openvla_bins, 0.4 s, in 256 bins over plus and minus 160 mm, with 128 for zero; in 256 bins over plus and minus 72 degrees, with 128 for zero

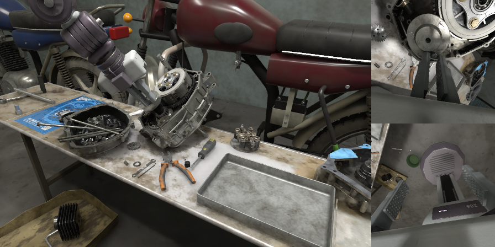R 9 -93 -11, 0 88 47, 29 45 -85, 104. L -91 -56 645, 54 58 61, 84 -45 -31, 13. Camera 406, 0 -88 -47

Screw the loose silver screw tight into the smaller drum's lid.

128 128 128 128 128 128 255 132 124 128 80 77 75 32
